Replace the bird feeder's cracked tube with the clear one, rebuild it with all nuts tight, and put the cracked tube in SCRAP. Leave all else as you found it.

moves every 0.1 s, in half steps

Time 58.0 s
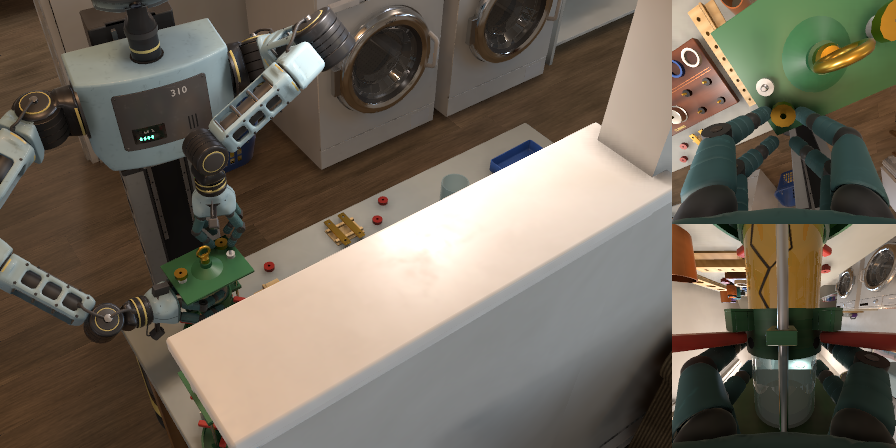C545 R431796498581522554445500583068t519458631i519543631m481538631r481462631e327741492 L437776517500600500401500489023t519518631i519480632m481487631r481514630e492690561

Ri503451483m503454482r503546483 L500478502t500508500i500492499m500489500r500510500
Ri503451483m503454482r503546483 L502450502t500506500i500495500e499480518
Ri503451483m503454482r503546483 L498426500498494500500t500503500i500498500r500507501
Ri503451483m503454482r503546483 L491412494500484500500i500501500m500496500
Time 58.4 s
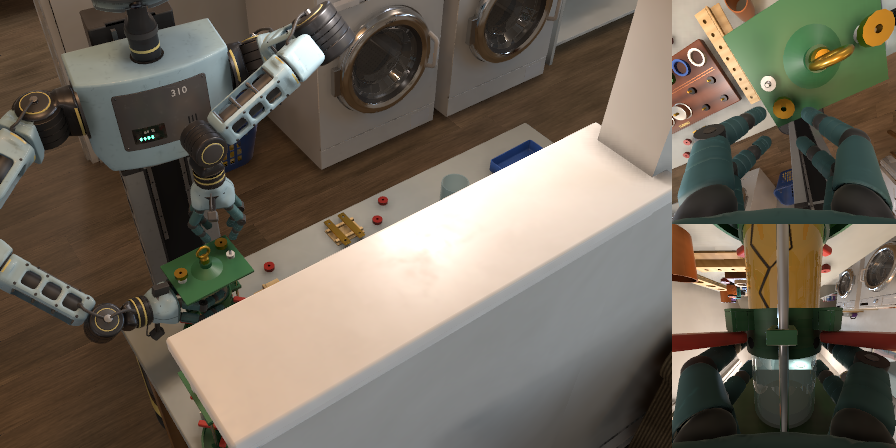C545 R431796498581521554445500583068t519458631i519543631m481538631r481462631e327741492 L437769517500600500401500487035t519526631i519474631m481477631r481523631e492687564

Ri503451483m503454482r503546483 L477424481500460500500
Ri503451483m503454482r503546483 L460448464500428500500r500501500
Ri503451483m503454482r503546483 L447474445500402500500
Ri503451483m503454482r503546483 L438488433500384500500e406486460
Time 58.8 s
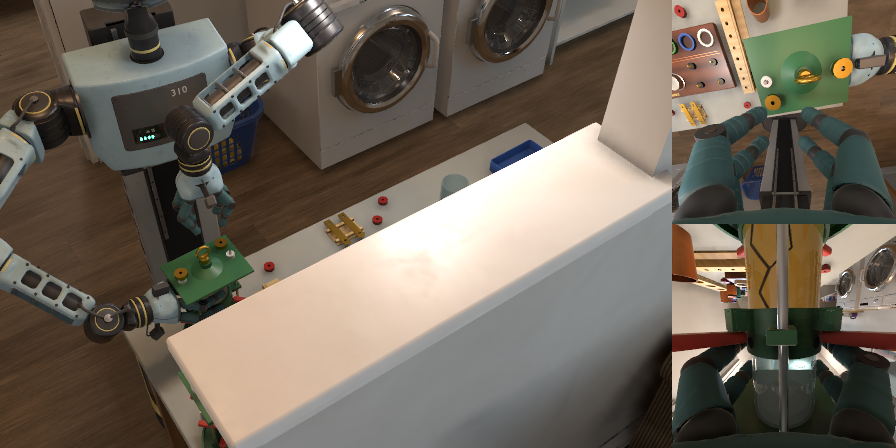C545 R431796498581521554445500583068t519458631i519543631m481538631r481462631e327741492 L432759511500600500411500454035t519526631i519475631m481475631r481525631e485683562

Ri503451483m503454482r503546483 L437496427500376500500e398492458
Ri503451483m503454482r503546483 L437500425498372500500e394502459
Ri503451483m503454482r503546483 L445508426498378500500e402514459
Ri503451483m503454482r503546483 L452524432498390500500e421532454
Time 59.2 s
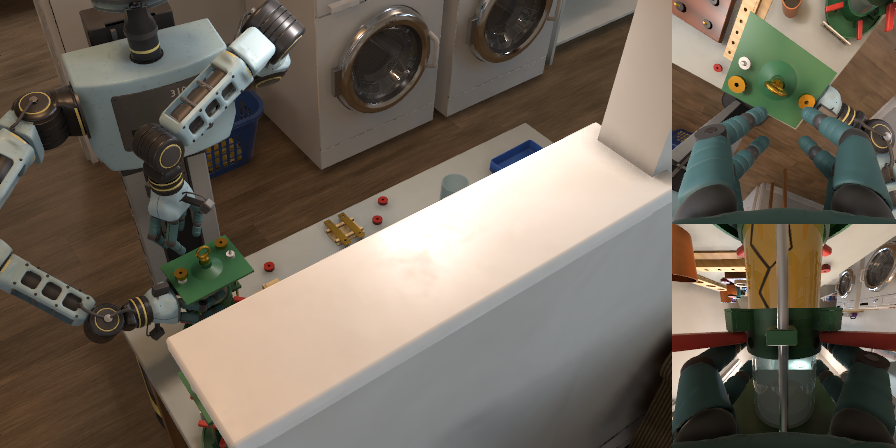C545 R431796498581521554445500583068t519458631i519543631m481538631r481462631e327741492 L421759498500600501465501406035t519526631i519475631m481475631r481525631e467682556

Ri503451483m503454482r503546483 L464542446498412502500e452544454
Ri503451483m503454482r503546483 L478554465498444502500e482548458
Ri503451483m503454482r503546483 L491548484498470502500e500540469
Ri503451483m503454482r503546483 L499530496e505526483
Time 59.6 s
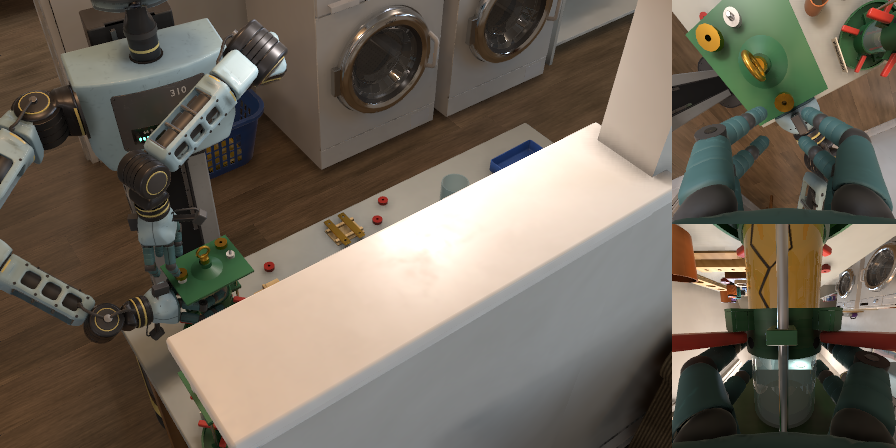C545 R431796498581521554445500583068t519458631i519543631m481538631r481462631e327741492 L416766491500600501505501400035t519526631i519475631m481475631r481525631e462689549

Ri503451483m503454482r503546483
Ri503451483m503454482r503546483 L501504504498500500500
Ri503451483m503454482r503546483
Ri503451483m503454482r503546483 L502500502
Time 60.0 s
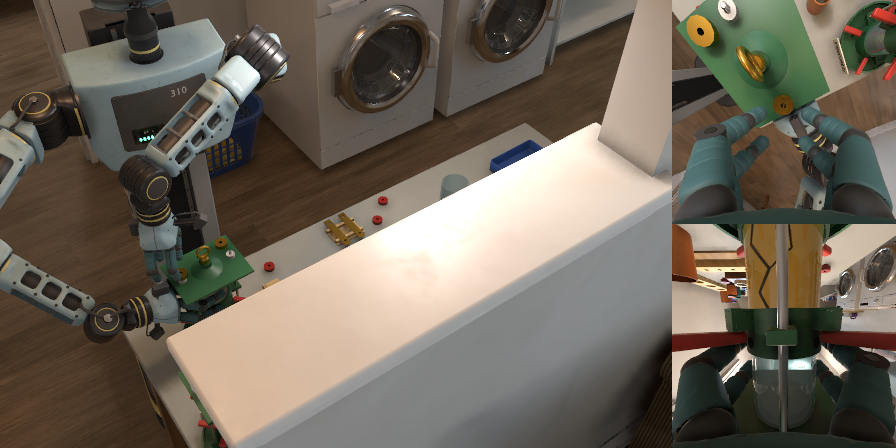C545 R431796498581521554445500583068t519458631i519543631m481538631r481462631e327741492 L416768491500600500507500400035t519526631i519475631m481475631r481525631e462691548

Ri503451483m503454482r503546483
Ri503451483m503454482r503546483
Ri503451483m503454482r503546483
Ri503451483m503454482r503546483
Ri503451483m503454482r503546483 L501500504
Ri503451483m503454482r503546483 L501512504
Ri503451483m503454482r503546483 L503524505500502500500
Ri503451483m503454482r503546483 L503532505
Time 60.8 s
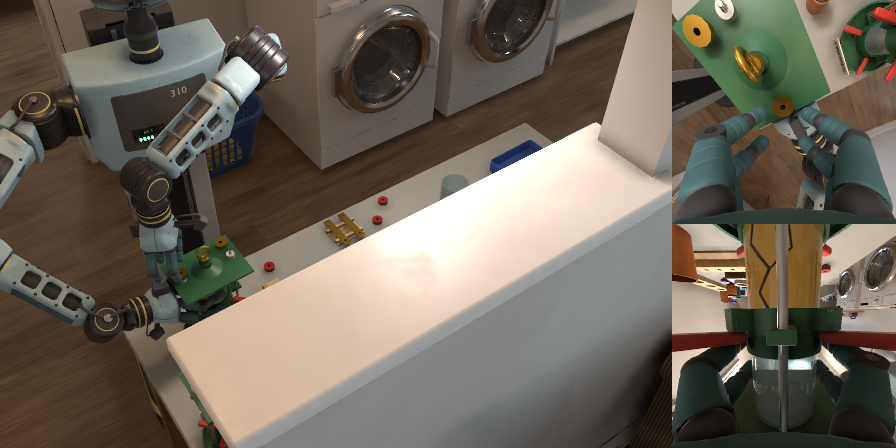C545 R431796498581521554445500583068t519458631i519543631m481538631r481462631e327741492 L416770491500600500506500400035t519526631i519475631m481475631r481525631e462691548

Ri503451483m503454482r503546483 L503530505e508518489
Ri503451483m503454482r503546483 L501520504e510518490
Ri503451483m503454482r503546483 Lt500493500i500506500m500505500r500494500e512516490
Ri503451483m503454482r503546483 Lt500487500i500512500m500511500r500488500
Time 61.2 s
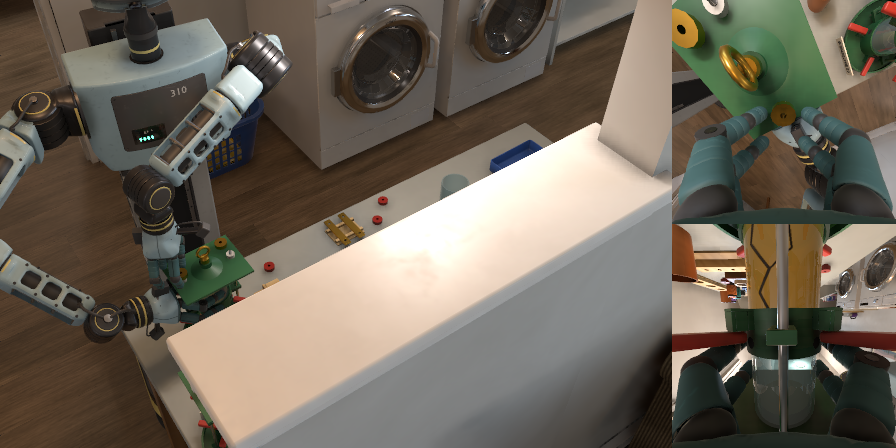C545 R431796498581521554445500583068t519458631i519543631m481538631r481462631e327741492 L416774491500600500506500400032t519524631i519476631m481476631r481524631e464694546

Ri503451483m503454482r503546483 Lt500488500i500512500m500511500r500488500
Ri503451483m503454482r503546483 Lt500495498i500506498m500506498r500494498
Ri503451483m503454482r503546483 Lt500484492i500525488m500521490r500478489
Ri503451483m503454482r503546483 Lt500472484i500541473m500535476r500465475
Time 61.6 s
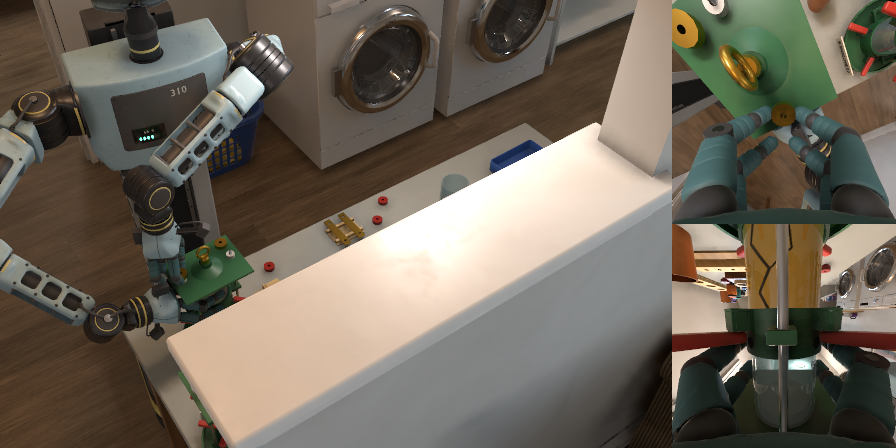C545 R431796498581521554445500583068t519458631i519543631m481538631r481462631e327741492 L416774491500600500506500400019t519517631i519482631m481488629r481511629e464694546

Ri503451483m503454482r503546483 L502500502498498500500t500467479i500546464m500538470r500462469
Ri503451483m503454482r503546483 Lm500531474r500469474
Ri503451483m503454482r503546483 Lt500467479i500547462m500533473r500468473
Ri503451483m503454482r503546483 L501498504500500500500t500467480
Ri503451483m503454482r503546483
Ri503451483m503454482r503546483
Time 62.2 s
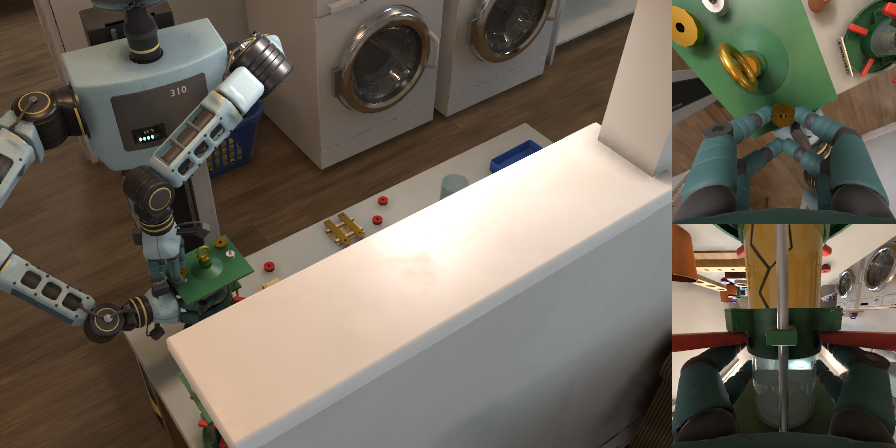C545 R431796498581521554445500583068t519458631i519543631m481538631r481462631e327741492 L416774491500600500507500400017t519515630i519482631m481495626r481504626e464694546

Ri503451483m503454482r503546483
Ri503451483m503454482r503546483
Ri503451483m503454482r503546483
Ri503451483m503454482r503546483 L502498502500496500500
Ri503451483m503454482r503546483 L502498502500488500500
Ri503451483m503454482r503546483 L502498500498482500500
Ri503451483m503454482r503546483 L502498500498478500500
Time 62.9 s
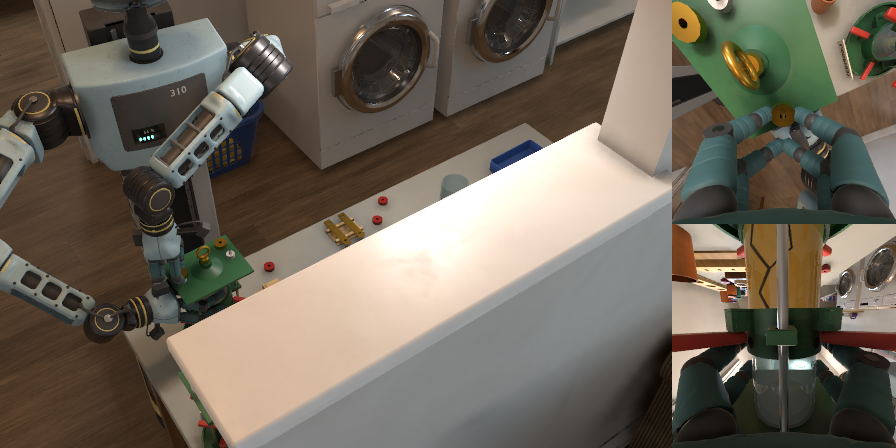C545 R431796498581521554445500583068t519458631i519543631m481538631r481462631e327741492 L416774490500600500512500401017t519515630i519482631m481495626r481504626e464694546

Ri503451483m503454482r503546483 L502498500498476500500
Ri503451483m503454482r503546483 L502498500500476500500
Ri503451483m503454482r503546483 L500498500500476500500
Ri503451483m503454482r503546483 L500498500500476500500
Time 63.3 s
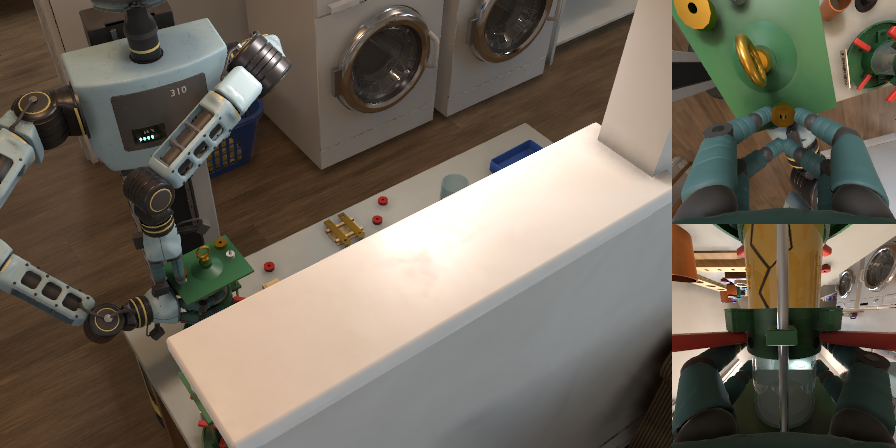C545 R431796498581521554445500583068t519458631i519543631m481538631r481462631e327741492 L417774490500600500525500403016t518515630i519483631m481495626r481504626e463694546

Ri503451483m503454482r503546483 L502498500498474500500e505510495
Ri503451483m503454482r503546483 L502498498498472500500
Ri503451483m503454482r503546483 L502498498498468500500
Ri503451483m503454482r503546483 L502498498500462500500
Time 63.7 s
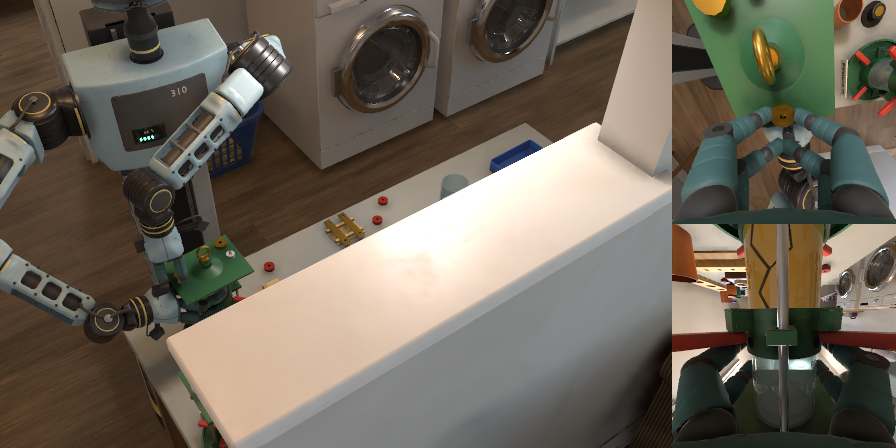C545 R431796498581521554445500583068t519458631i519543631m481538631r481462631e327741492 L417774489500600500539500408016t518515630i519483631m481495626r481504626e463695546

Ri503451483m503454482r503546483 L503498496500458500500e498506498
Ri503451483m503454482r503546483 L505498497500452500500e507512495
Ri503451483m503454482r503546483 L505498497498446500500
Ri503451483m503454482r503546483 L507498495498438500500
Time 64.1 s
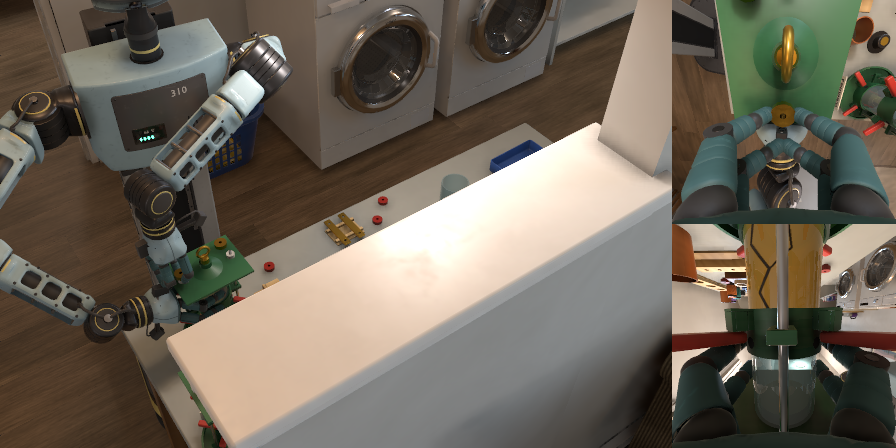C545 R431796498581521554445500583068t519458631i519543631m481538631r481462631e327741492 L417774488500600500562500422017t518515630i519483631m481495626r481504626e463696545

Ri503451483m503454482r503546483 L507498497498446500500e500504498
Ri503451483m503454482r503546483 L504498499500464500500
Ri503451483m503454482r503546483
Ri503451483m503454482r503546483
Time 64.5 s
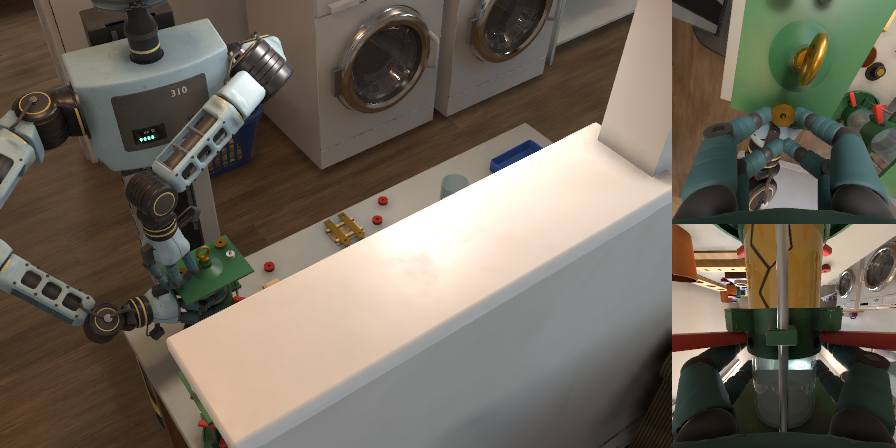C545 R431796498581521554445500583068t519458631i519543631m481538631r481462631e327741492 L418774487500600500580500439017t519515630i519482631m481495626r481504626e464696545

Ri503451483m503454482r503546483
Ri503451483m503454482r503546483
Ri503451483m503454482r503546483 L502498502498494500500t500477488i500538479m500525483r500476483
Ri503451483m503454482r503546483 L506496499498458500500t500491497i500515494m500510495r500490495e503504496
Ri503451483m503454482r503546483 L513496496500418500500t500499500i500501500m500501500r500499500
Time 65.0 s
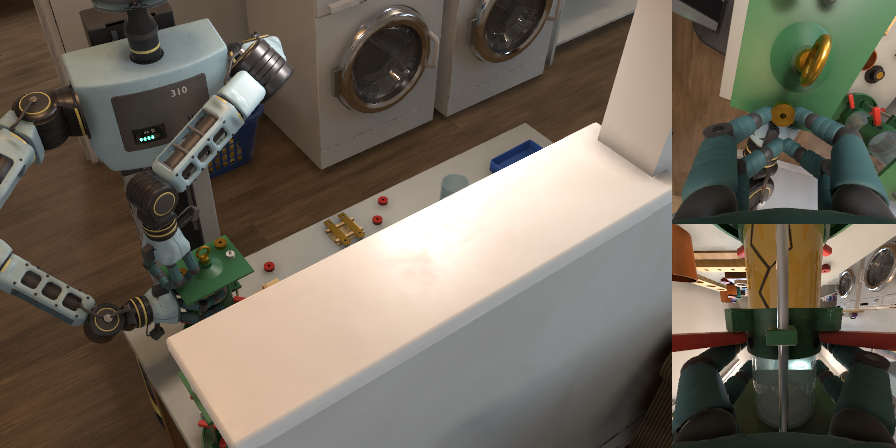C545 R431796498581521554445500583068t519458631i519543631m481538631r481462631e327741492 L419774487500600500583500445018t519516630i519482631m481494626r481504626e464696545

Ri503451483m503454482r503546483 L517498497500388500500t500499500i500501500m500501500r500499500e508504500
Ri503451483m503454482r503546483 L518498499500384500500t500500499i500500499m500500499r500500499e508502500
Ri503451483m503454482r503546483 L514498501500416500500t500502499i500499499m500498499r500502499e508502500
Ri503451483m503454482r503546483 L507498503500462500500t500506500i500494500m500492501r500509501e504502499
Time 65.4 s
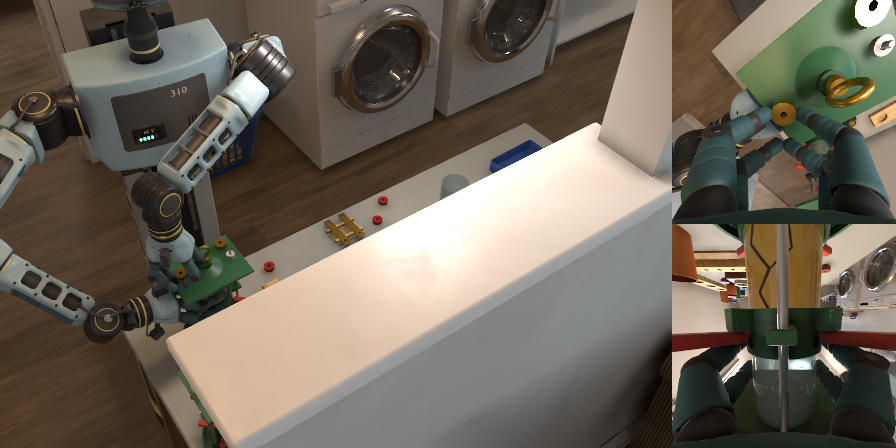C545 R431796498581521554445500583068t519458631i519543631m481538631r481462631e327741492 L421774486500600500600500503022t519519630i519480631m481492627r481507627e465696545

Ri503451483m503454482r503546483 L495498503500532500500t500507500i500494500m500489503r500513503
Ri503451483m503454482r503546483 L485500505500592500500t500505501i500496500m500488504r500513504
Ri503451483m503454482r503546483 L480500508500630500500t500501500i500499500m500490503r500510503
Ri503451483m503454482r503546483 L481500513500644500500r500507502
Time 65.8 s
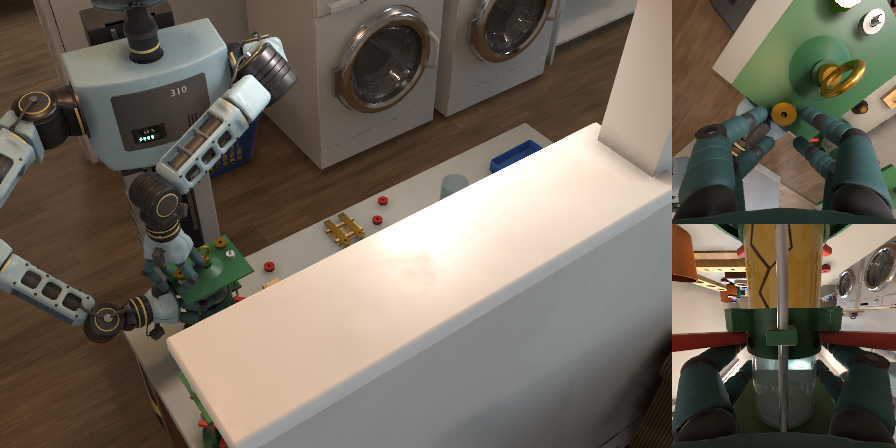C545 R431796498581521554445500583068t519458631i519543631m481538631r481462631e327741492 L419774487500600500594500467033t519525631i519475631m481480630r481520630e466698544

Ri503451483m503454482r503546483 L482500517498646500500t500499500i500501500m500496501
Ri503451483m503454482r503546483 L486498522500648500500
Ri503451483m503454482r503546483 L489498524500648500500
Ri503451483m503454482r503546483 L495500526500648500500m500499500
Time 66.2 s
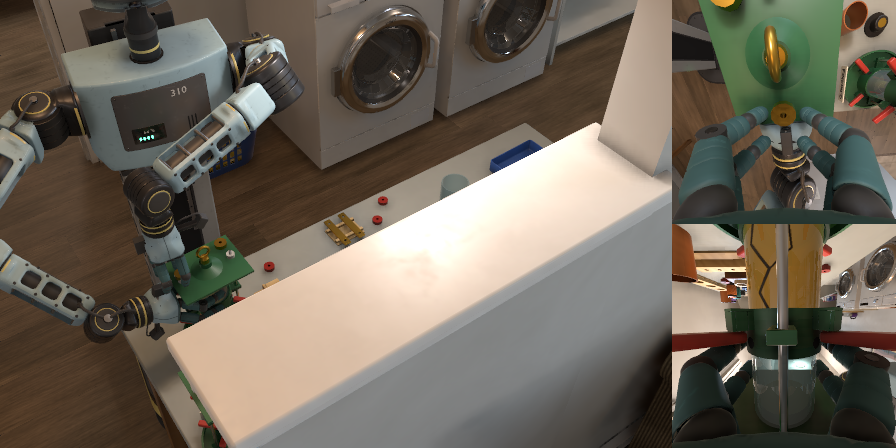C545 R431796498581521554445500583068t519458631i519543631m481538631r481462631e327741492 L417774489500600500536500407032t519524631i519476631m481477631r481523631e469702543

Ri503451483m503454482r503546483 L499500526500646500500
Ri503451483m503454482r503546483 L503500525500638500500t500496500i500505500m500505500r500496500
Ri503451483m503454482r503546483 L504498519500598500500m500505500
Ri503451483m503454482r503546483 Lt500496500i500505500r500495500
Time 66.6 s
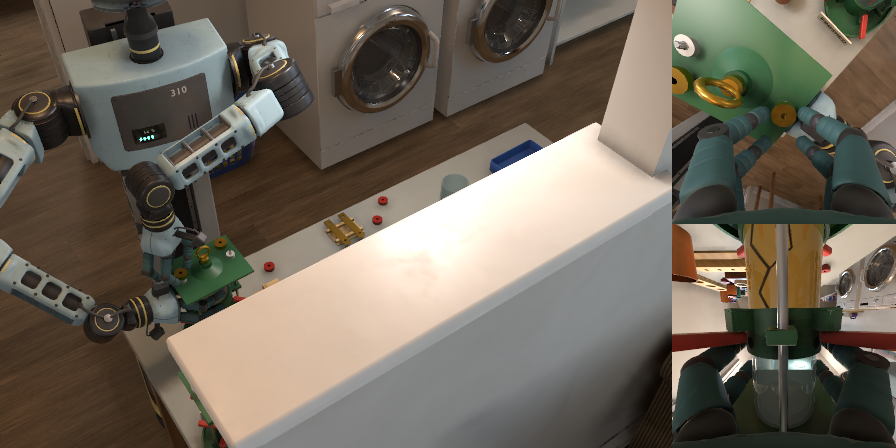C545 R431796498581521554445500583068t519458631i519543631m481538631r481462631e327741492 L417774493500600500459500409026t519521631i519479631m481479631r481521631e474705543

Ri503451483m503454482r503546483 Lt500499500i500501500m500501500r500499500
Ri503451483m503454482r503546483 L500498502500494500500t500495499i500508498m500508498r500493498
Ri503451483m503454482r503546483 L497498495500452500500t500489496i500517493m500516494r500484494e484492499
Ri503451483m503454482r503546483 L496498487500404500500t500485494i500525489m500523490r500478490
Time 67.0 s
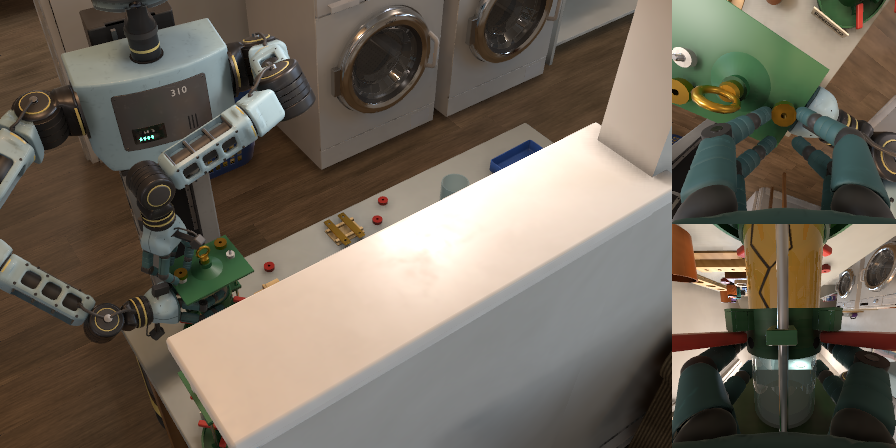C545 R431796498581521554445500583068t519458631i519543631m481538631r481462631e327741492 L417774493500600500459500409021t519519631i519481631m481487629r481514629e474704543

Ri503451483m503454482r503546483 L498498481500370500500i500523490m500517492
Ri503451483m503454482r503546483 L502498480498356500500t500485495i500525490m500512495r500488495
Ri503451483m503454482r503546483 L508498479498354500500
Ri503451483m503454482r503546483 L512498482498354500500
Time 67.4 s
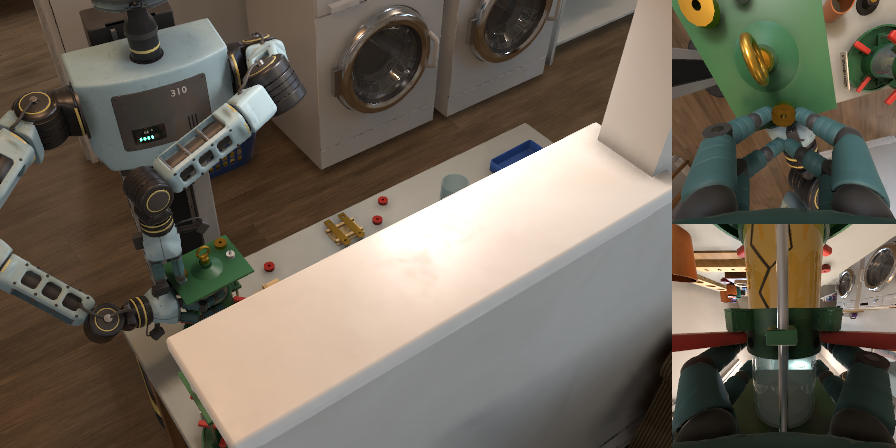C545 R431796498581521554445500583068t519458631i519543631m481538631r481462631e327741492 L417774489500600500536500407019t518517630i519482631m481495627r481506627e469702543

Ri503451483m503454482r503546483 L515498485498354500500t500486495i500523490m500509495r500491496e478480506
Ri503451483m503454482r503546483 L519498487500354500500t500489496i500519492m500506497r500494497e482478509
Ri503451483m503454482r503546483 L522498492500352502500t500492497i500515494m500502499r500498499
Ri503451483m503454482r503546483 L523498496498360502500t500494499i500510497m500501500r500499500
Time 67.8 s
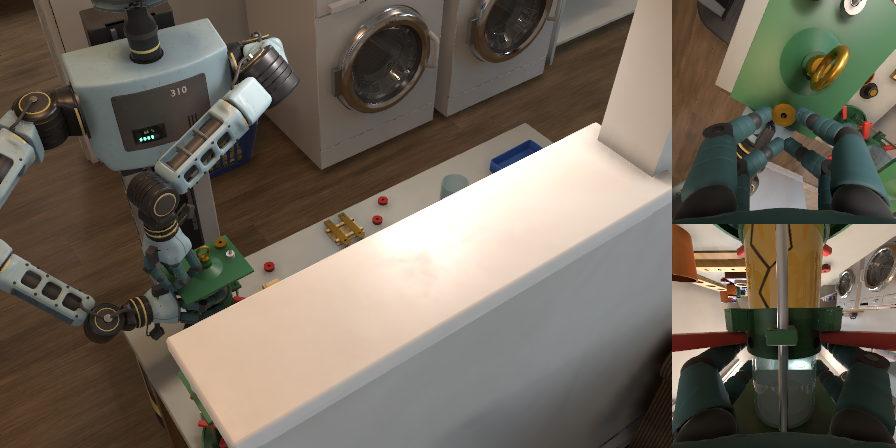C545 R431796498581521554445500583068t519458631i519543631m481538631r481462631e327741492 L420774487500600500594500467019t518517630i519482631m481494627r481506627e466698544

Ri503451483m503454482r503546483 L516498499498402500500t500498500i500504499m500501500r500499500
Ri503451483m503454482r503546483 L508498502500456500500t500501500i500499500m500499500r500501500
Ri503451483m503454482r503546483 L495498503500532500500t500503500i500497500m500498500r500502500
Ri503451483m503454482r503546483 L487498506500592500500t500504500i500495500m500496500r500504500
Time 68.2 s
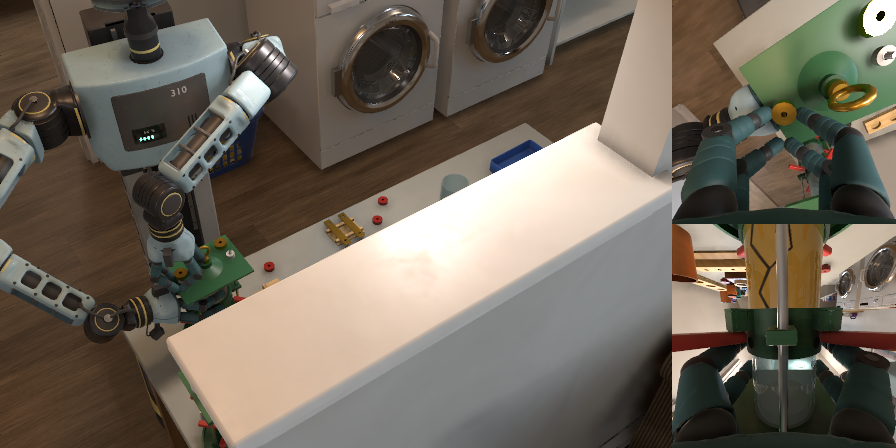C545 R431796498581521554445500583068t519458631i519543631m481538631r481462631e327741492 L421774486500600500600500503023t518520631i519480631m481493628r481508628e466696545

Ri503451483m503454482r503546483 L480500508500630500500t500506500i500494500m500488502r500511502
Ri503451483m503454482r503546483 L479500512500644498500i500497500m500487503r500513503
Ri503451483m503454482r503546483 L482500517500646500500t500501500m500488503r500511503
Ri503451483m503454482r503546483 L486498522500646500500r500507502
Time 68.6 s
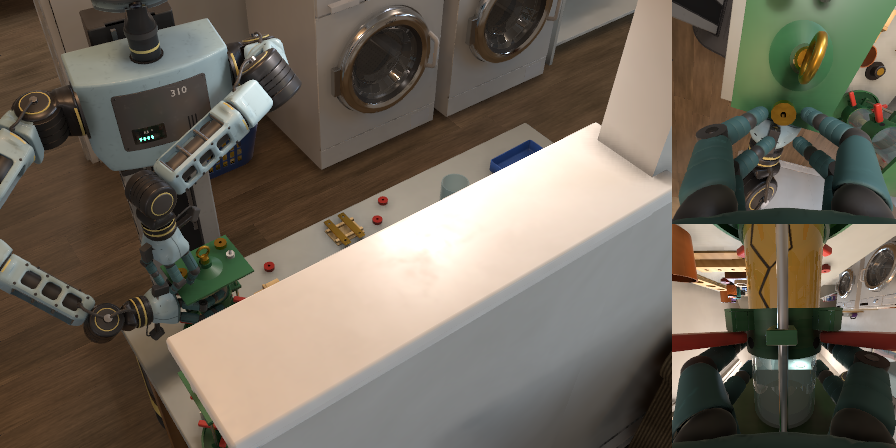C545 R431796498581521554445500583068t519458631i519543631m481538631r481462631e327741492 L418774488500600500572500430033t518525631i519476631m481481630r481519630e468700543

Ri503451483m503454482r503546483 L489498524500646500500t500499500m500496501r500504501
Ri503451483m503454482r503546483 L495500526500648500500m500497500
Ri503451483m503454482r503546483 L499500526500648500500r500502500e522514500
Ri503451483m503454482r503546483 L505500525500640500500t500495500i500505500m500505500r500495500
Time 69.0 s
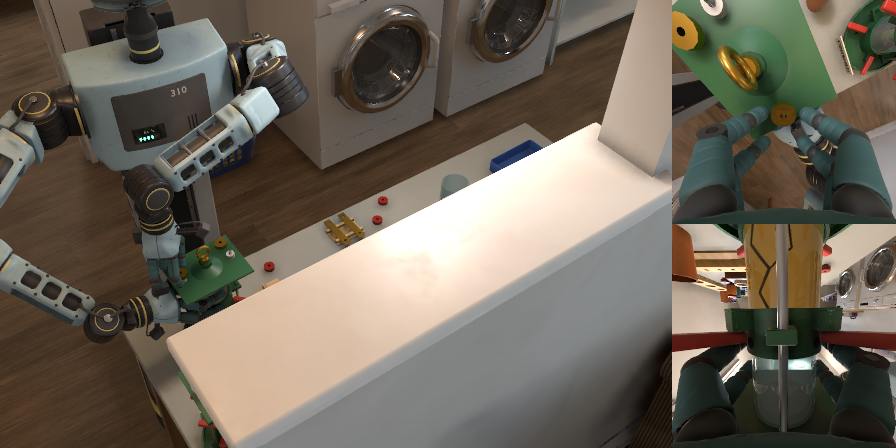C545 R431796498581521554445500583068t519458631i519543631m481538631r481462631e327741492 L416774491500600500493500400032t518524631i519476631m481476631r481523631e471703543

Ri503451483m503454482r503546483 L504498519500598500500m500505500r500495500
Ri503451483m503454482r503546483 Lt500495500i500505500
Ri503451483m503454482r503546483 L501498504500516500500t500498499i500503499m500503499r500497499
Ri503451483m503454482r503546483 L500500502500494500500t500494498i500511497m500510497r500490497
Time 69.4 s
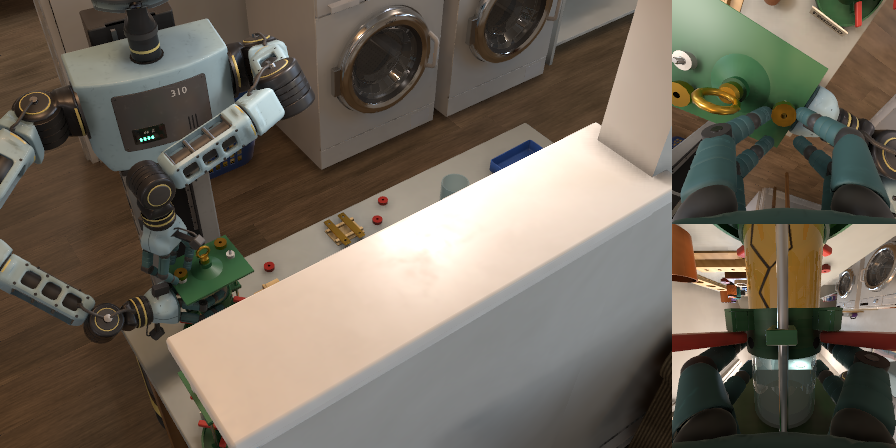C545 R431796498581521554445500583068t519458631i519543631m481538631r481462631e327741492 L417774493500600500452500412022t518519631i519480631m481481631r481518631e474704543

Ri503451483m503454482r503546483 L497500495500452500500t500488496i500519493m500518493r500482493
Ri503451483m503454482r503546483 L496498487500404500500t500485494i500524489m500522490r500478490
Ri503451483m503454482r503546483 L498498481498370500500m500516492r500485492
Ri503451483m503454482r503546483 L502498480498356500500t500486495i500523490m500510496r500490496
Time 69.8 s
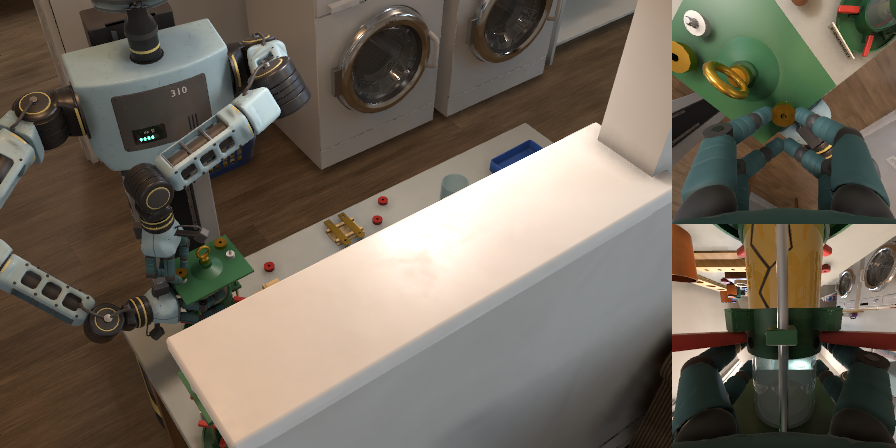C545 R431796498581521554445500583068t519458631i519543631m481538631r481462631e327741492 L416774491500600500494500400018t518517630i519482631m481494626r481505626e471703543

Ri503451483m503454482r503546483 L506498481498354500500t500487496i500522491m500508497r500492497
Ri503451483m503454482r503546483 L512498482498354502500t500488496i500521491
Ri503451483m503454482r503546483 L515496485498354502500t500489496i500519492m500506497r500494497e481480504
Ri503451483m503454482r503546483 L519498487500354500500t500491497i500515494m500503499r500497499e482480507
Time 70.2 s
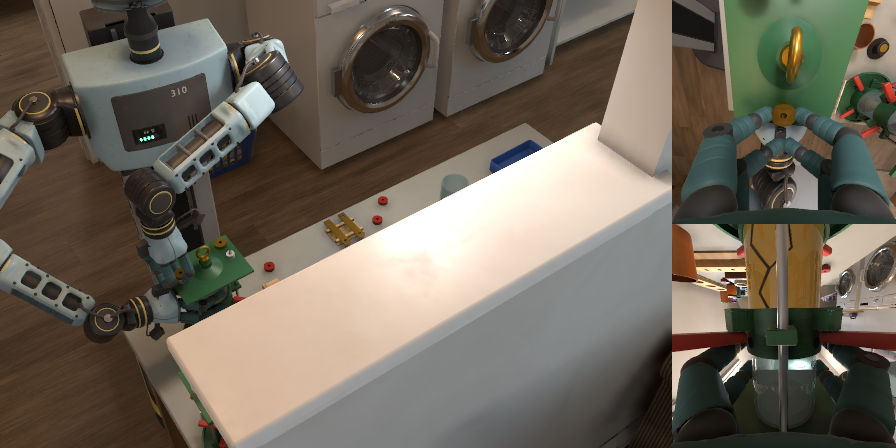C545 R431796498581521554445500583068t519458631i519543631m481538631r481462631e327741492 L418774488500600500572500430018t518517630i519482631m481494627r481506627e468700543

Ri503451483m503454482r503546483 L522498492500352500500t500493498i500512496m500499500r500501500e484476509
Ri503451483m503454482r503546483 L523498496500360500500t500494499i500510497m500498501r500502501
Ri503451483m503454482r503546483 L516498499498400500500t500495499i500509497m500497501r500503501
Ri503451483m503454482r503546483 Lt500496499i500508498m500497501r500503501
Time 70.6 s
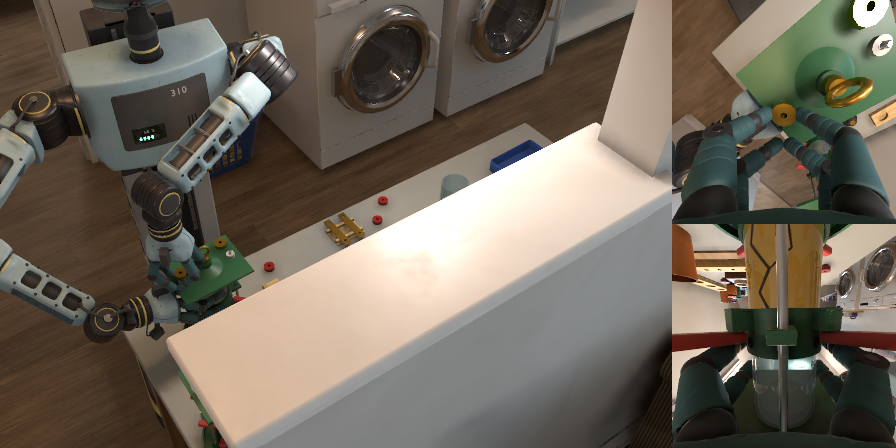C545 R431796498581521554445500583068t519458631i519543631m481538631r481462631e327741492 L421774486500600500600500503020t518518631i519482631m481492628r481508628e466696545

Ri503451483m503454482r503546483 L504498501500482500500i500507498m500496501r500504501
Ri503451483m503454482r503546483 Lt500497499i500505499m500496502r500504502
Ri503451483m503454482r503546483 Li500506498r500503501
Ri503451483m503454482r503546483 Lt500495498i500509497m500501500r500499500
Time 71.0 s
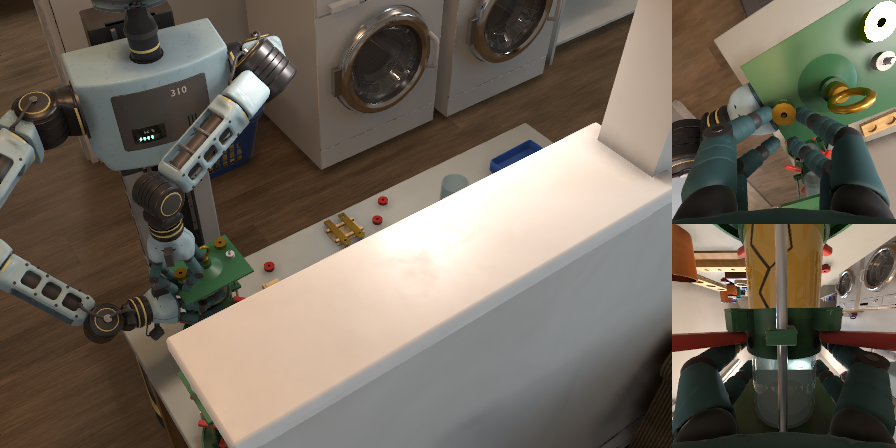C545 R431796498581521554445500583068t519458631i519543631m481538631r481462631e327741492 L421774486500600500599500511020t518518631i519482631m481489629r481511629e465696545

Ri503451483m503454482r503546483 Lt500495499i500508498
Ri503451483m503454482r503546483 L502500502t500498500i500503500m500501500r500499500
Ri503451483m503454482r503546483 L502500502500508500500t500501500i500499500m500499500r500501500
Ri503451483m503454482r503546483 L495500503500546500500t500503500i500497500m500496500r500504500
Ri503451483m503454482r503546483 L487500504500592500500t500505500i500495500m500494501r500506501
Ri503451483m503454482r503546483 L480500508500628500500t500506500i500494499m500491501r500510501
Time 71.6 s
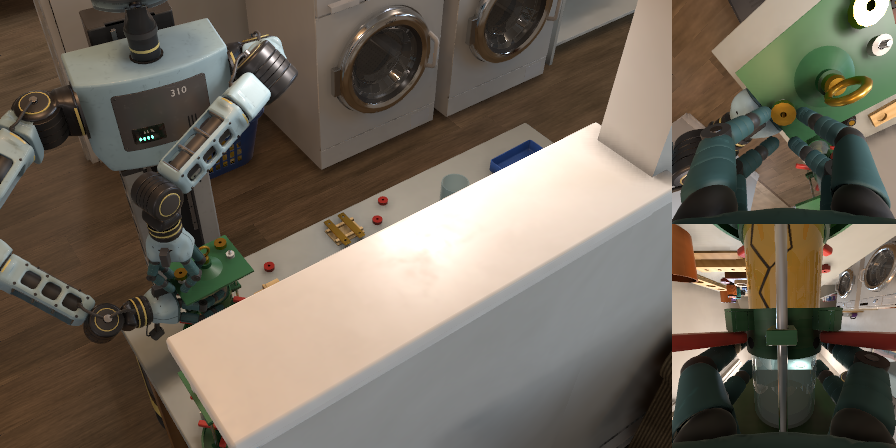C545 R431796498581521554445500583068t519458631i519543631m481538631r481462631e327741492 L421774486500600500599500489026t518521631i519479631m481486629r481514629e466697544

Ri503451483m503454482r503546483 L479500512500644500500t500503500i500497500m500491502r500509502
Ri503451483m503454482r503546483 L481500517500648500500m500493501r500507501
Ri503451483m503454482r503546483 L486500522500648500500r500504501
Ri503451483m503454482r503546483 L489498524500646500500m500497500r500503500
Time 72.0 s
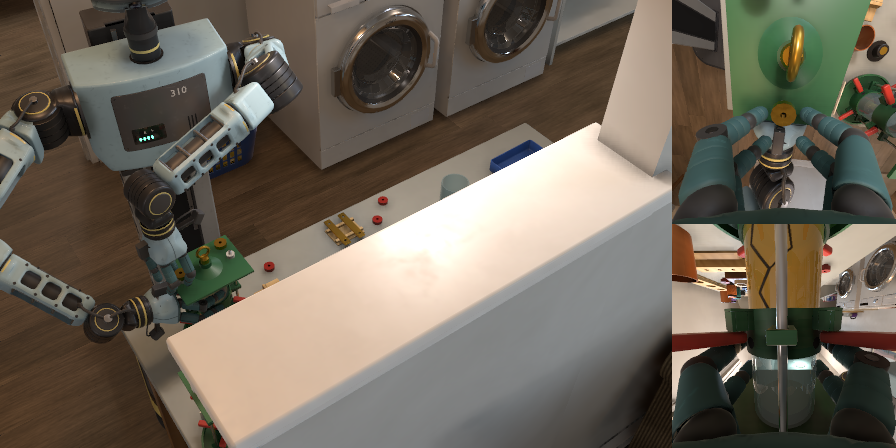C545 R431796498581521554445500583068t519458631i519543631m481538631r481462631e327741492 L417774488500600500557500418032t518524631i519476631m481478631r481522631e468701543

Ri503451483m503454482r503546483 L495498526500646500500
Ri503451483m503454482r503546483 L499498526500646500500
Ri503451483m503454482r503546483 L503500525500642500500t500495500i500506500m500504500r500496500e524514501
Ri503451483m503454482r503546483 L504500519500604500500
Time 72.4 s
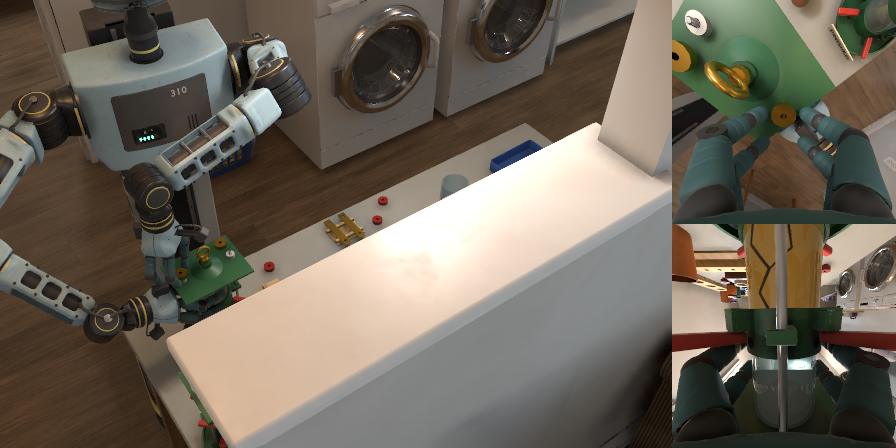C545 R431796498581521554445500583068t519458631i519543631m481538631r481462631e327741492 L417774492500600500475500403030t518523631i519477631m481477631r481523631e473704543

Ri503451483m503454482r503546483 Lt500495500i500506500m500505500
Ri503451483m503454482r503546483 Lt500496500m500504500r500496500
Ri503451483m503454482r503546483 L502498502500498500500t500495498i500509497m500507498r500493498
Ri503451483m503454482r503546483 L499498496500456500500t500489495i500518492m500515494r500485494
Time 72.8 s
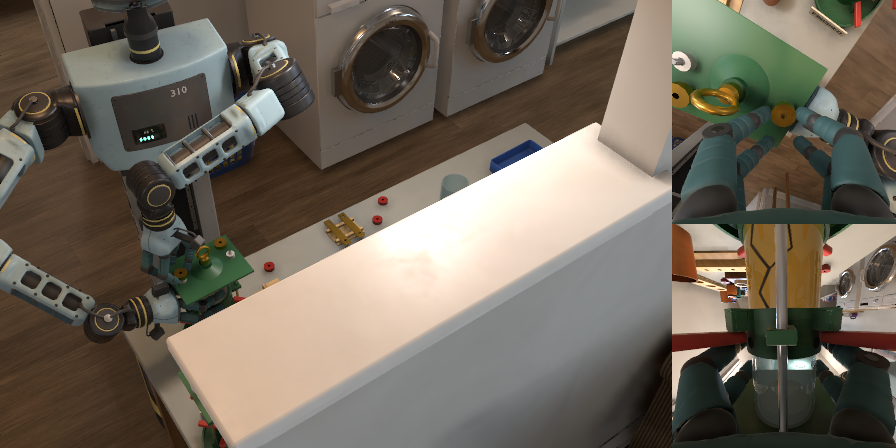C545 R431796498581521554445500583068t519458631i519543631m481538631r481462631e327741492 L417774493500600500453500412022t518519631i519480632m481482631r481518631e474704543

Ri503451483m503454482r503546483 L498498489500408500500t500485493i500525488m500521490r500479490
Ri503451483m503454482r503546483 L497498483500372500500i500524489m500517492r500483492
Ri503451483m503454482r503546483 L502496480498358502500t500484494i500525489
Ri503451483m503454482r503546483 L506496481498354500500m500509496r500491496
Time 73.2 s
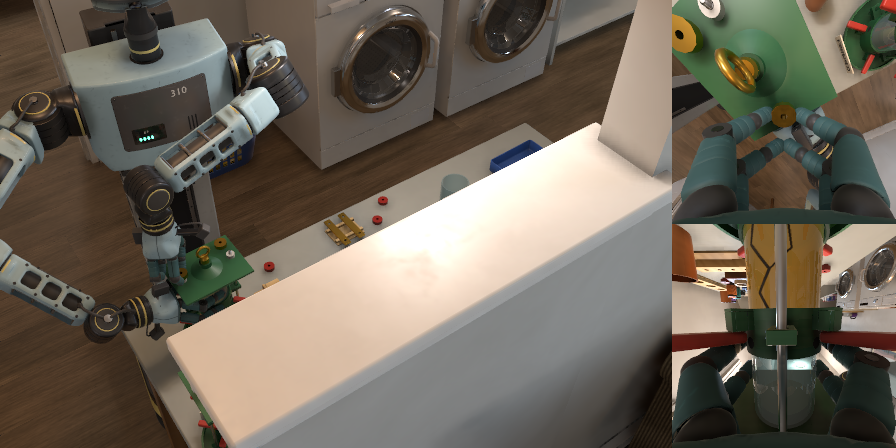C545 R431796498581521554445500583068t519458631i519543631m481538631r481462631e327741492 L416774490500600500513500401019t518517630i519482631m481494626r481506626e470703543

Ri503451483m503454482r503546483 L512496482498354500500
Ri503451483m503454482r503546483 L515496485500352500500e477480504
Ri503451483m503454482r503546483 L519496487500352500500
Ri503451483m503454482r503546483 L522496492500352500500
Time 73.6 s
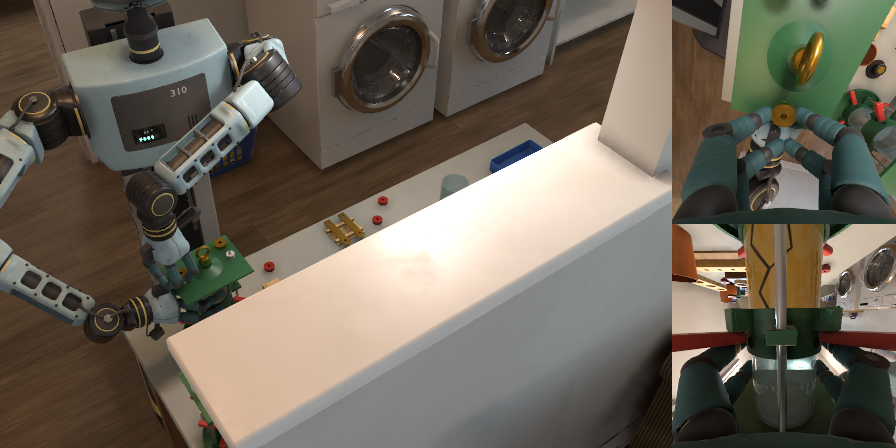C545 R431796498581521554445500583068t519458631i519543631m481538631r481462631e327741492 L419774487500600500584500446019t518517630i519482631m481494626r481506626e467699543

Ri503451483m503454482r503546483 L523496496498358500500t500488496i500520492m500507497r500493497
Ri503451483m503454482r503546483 L516496501498398500500t500496499i500508498m500503499r500497499
Ri503451483m503454482r503546483 L509496504498450500500t500501500i500499500m500499500r500501500
Ri503451483m503454482r503546483 L497498504500524500500t500503500i500497500m500497500r500503500
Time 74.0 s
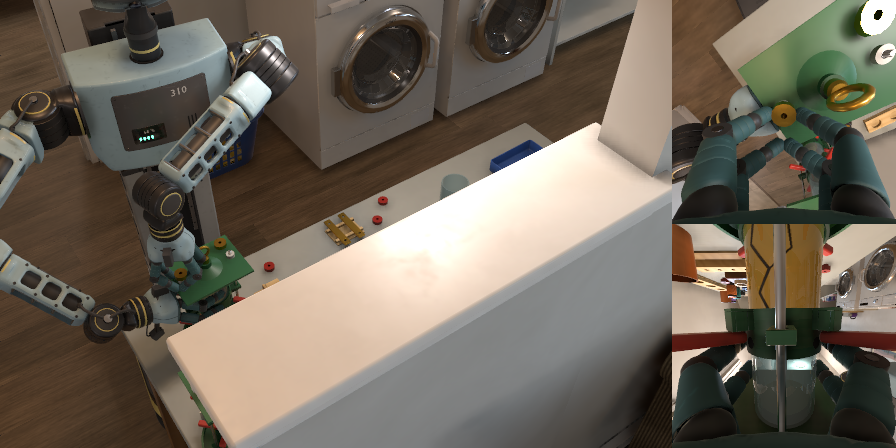C545 R431796498581521554445500583068t519458631i519543631m481538631r481462631e327741492 L421774486500600500600500508021t518519631i519481631m481493627r481507626e466696545

Ri503451483m503454482r503546483 L487498504500586500500t500504499i500495499m500495500r500505500
Ri503451483m503454482r503546483 L480500508500628500500t500503500
Ri503451483m503454482r503546483 L479500512500644500500i500498500m500492502r500507502
Ri503451483m503454482r503546483 L482500517500646500500i500499500m500490503r500509503
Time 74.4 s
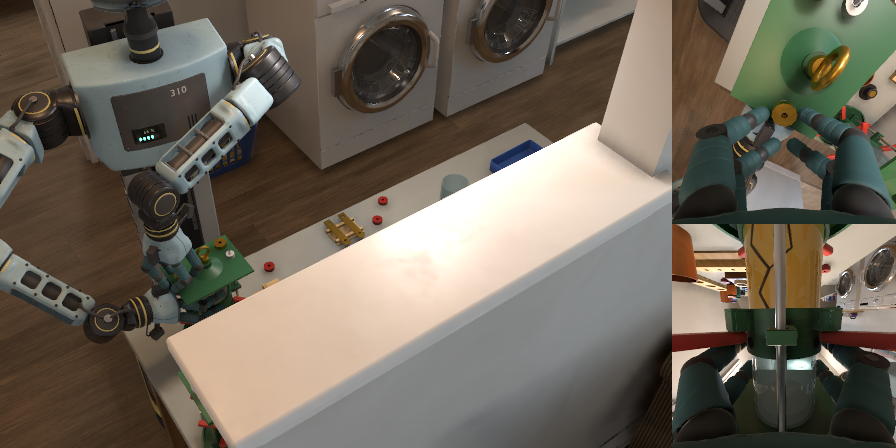C545 R431796498581521554445500583068t519458631i519543631m481538631r481462631e327741492 L419774487500600500586500449029t518522630i519477631m481488627r481512627e467699544

Ri503451483m503454482r503546483 L486498522500646498500t500501500m500490503r500510503
Ri503451483m503454482r503546483 L490498522500646500500m500492503r500508503
Ri503451483m503454482r503546483 L493500527500648500500m500495502r500506502
Ri503451483m503454482r503546483 L499500526500648500500m500497501e520514500
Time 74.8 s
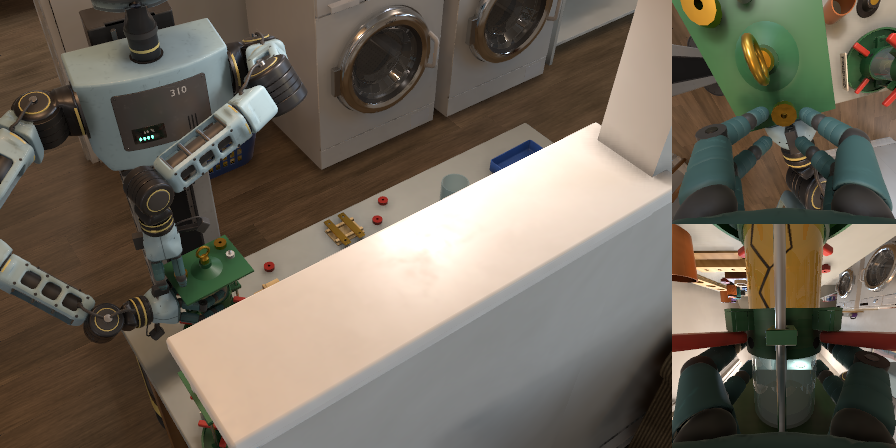C545 R431796498581521554445500583068t519458631i519543631m481538631r481462631e327741492 L416774490500600500517500402031t518523630i519476631m481478630r481521630e471703543

Ri503451483m503454482r503546483 L503498525500642500500t500497501i500504501m500503501r500497501
Ri503451483m503454482r503546483 L504498519500604500500i500504500
Ri503451483m503454482r503546483 Lt500496500i500504500m500504500
Ri503451483m503454482r503546483 Lt500499500r500498500
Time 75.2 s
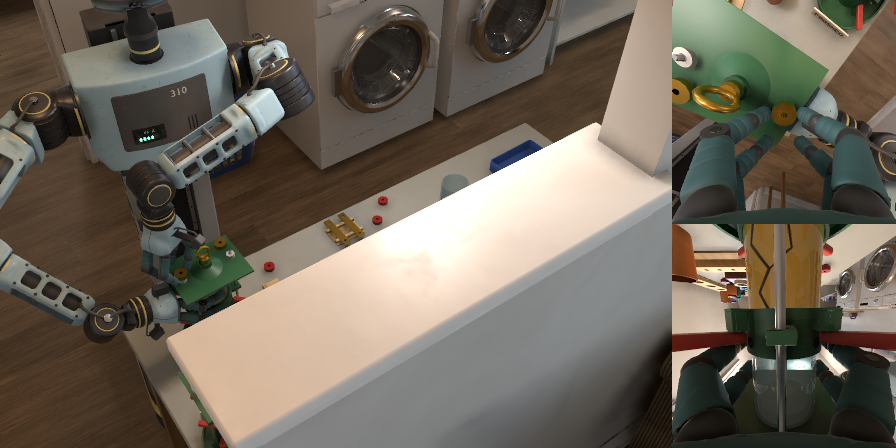C545 R431796498581521554445500583068t519458631i519543631m481538631r481462631e327741492 L417774493500600500453500412025t518520631i519480631m481481631r481519631e474704543

Ri503451483m503454482r503546483 L502500502500498500500t500493498i500510497m500510497r500490497
Ri503451483m503454482r503546483 L499498496500456500500t500488496i500519493m500518493r500482493
Ri503451483m503454482r503546483 L498498489500408500500t500486494i500521491m500520491r500480491
Ri503451483m503454482r503546483 L497498483498372500500t500486495i500521491m500515493r500485493
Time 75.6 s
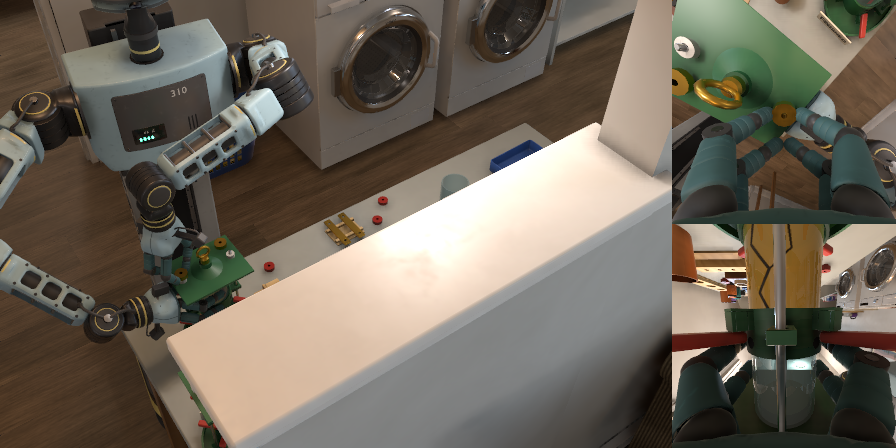C545 R431796498581521554445500583068t519458631i519543631m481538631r481462631e327741492 L417774492500600500472500404019t518518630i519482630m481494627r481506627e473704543

Ri503451483m503454482r503546483 L502498480498358500500i500521491
Ri503451483m503454482r503546483 L506498481498354500500m500508496r500492496
Ri503451483m503454482r503546483 L512498482500352500500i500520492
Ri503451483m503454482r503546483 L515498485500352500500t501488496i500519492m500507497r500493497
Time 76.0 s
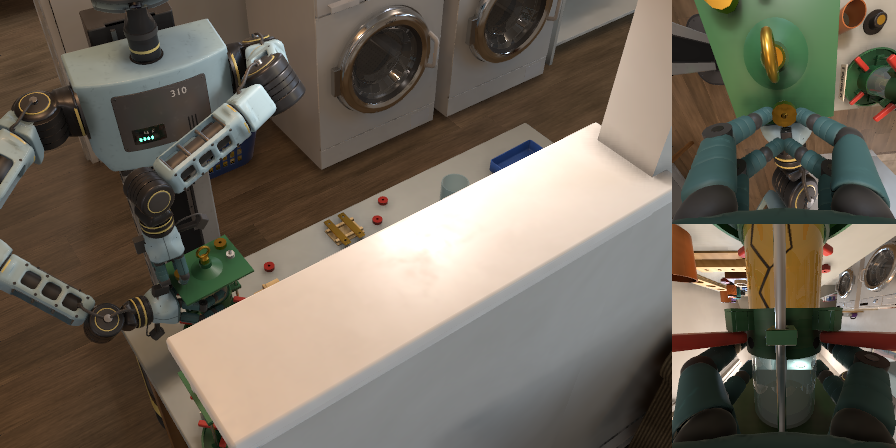C545 R431796498581521554445500583068t519458631i519543631m481538631r481462631e327741492 L417774488500600500553500415019t518518630i519483630m481494626r481506627e469702543

Ri503451483m503454482r503546483 L519498487500352500500t501489496i500518493m500506497r500494497e482480507
Ri503451483m503454482r503546483 L522496492498354500500e484474509
Ri503451483m503454482r503546483 L523496498498358500500t500491497i500514495m500504498r500496498e488472512
Ri503451483m503454482r503546483 L518496501498398500500t500497499i500505498m500502499r500498499
